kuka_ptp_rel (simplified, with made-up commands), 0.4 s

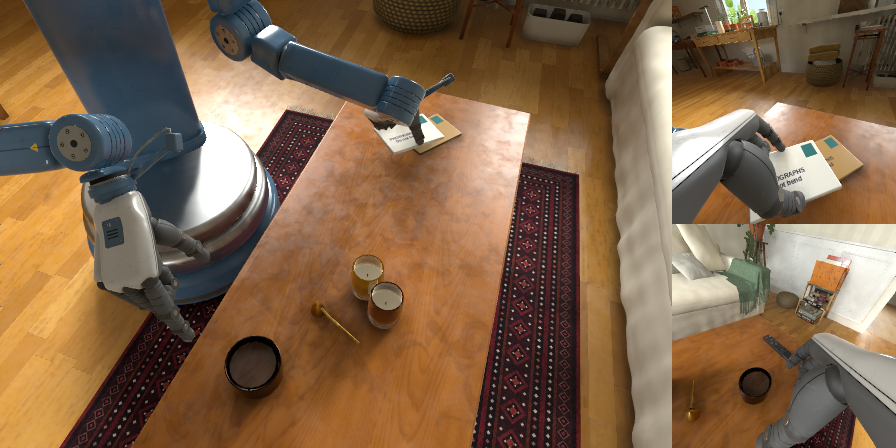R joints 25 26 -63 109 -4 -78 99, 625 -10 593, 16 34 -93, 91 -42 1, 86, tips 21 -7 177, 21 139 178, 8 62 106, -14 57 94, -30 56 85. L joints -4 2 29 94 -37 -112 151, 311 623 480, -1 45 -89, 100 0 -1, 54, tips 22 -16 177, 22 -118 178, 9 -64 89, -14 -61 80, -31 -59 72. Torso joints 277. Camera 1042 52 1225, -55 27 -79, 44 90 0

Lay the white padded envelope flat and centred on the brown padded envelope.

R: PTP_REL {A1 -0.05, A2 0.02, A3 -0.02, A4 -0.08, A5 -0.05, A6 0.13, A7 0.05}
R: GRIP(86.3)
L: PTP_REL {A1 3.02, A2 0.66, A3 4.88, A4 -3.91, A5 -0.63, A6 -0.21, A7 1.24}
L: GRIP(38.8)
SET_torso({t1 1.0})
